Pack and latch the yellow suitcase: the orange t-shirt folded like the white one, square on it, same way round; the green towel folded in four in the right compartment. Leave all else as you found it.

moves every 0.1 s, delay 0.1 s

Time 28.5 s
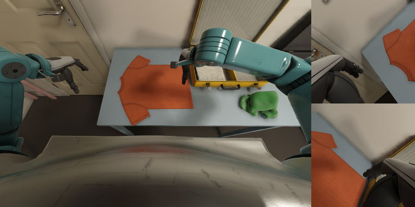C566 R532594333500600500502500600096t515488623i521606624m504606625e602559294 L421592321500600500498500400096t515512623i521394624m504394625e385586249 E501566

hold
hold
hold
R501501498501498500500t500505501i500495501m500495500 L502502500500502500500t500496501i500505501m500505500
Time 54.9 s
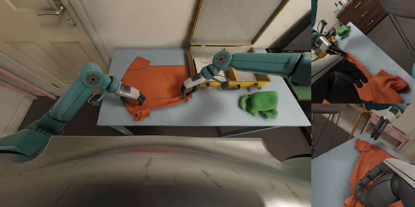C566 R544628320500598480400499498000t516547622i523556626m504542621e612548289 L475620304500600500400500498039t515481624i521426625m504426625e402595263 E501566

L501506486507500500500
L501507486506500500500e497503481
L502508486505500500500
L502508486505500500500
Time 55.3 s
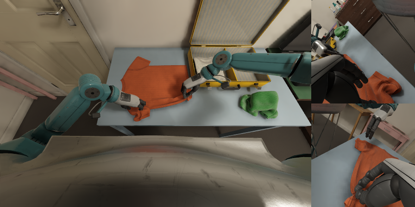C566 R544628320500598480400499498000t516547622i523556626m504542621e612548289 L475622299500600509400500498039t515480624i521427625m504426625e399596255 E501566

L501510486506500500500
L501511487506500500500
L501512488506500499500
L501512489505500499500
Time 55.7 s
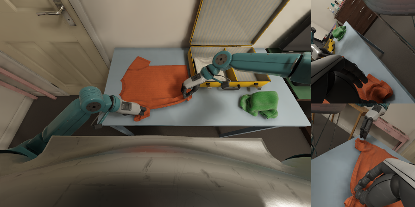C566 R544628320500598480400499498000t516547622i523556626m504542621e612548289 L476626294500598518400501497039t515480624i521427625m504426625e397597247 E501566

L501512490505500500500
L501511492504500500500
L501509495503500500500
L500506497502500500500
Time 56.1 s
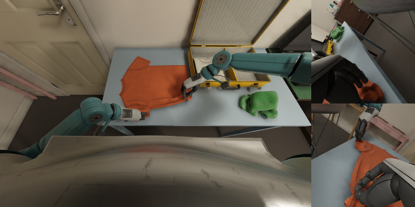C566 R544628320500598480400499498000t516547622i523556626m504542621e612548289 L476631290501597524400502498039t515480624i521427625m504426625e396596239 E501566

L500503498
L500501499501500500500
hold
hold
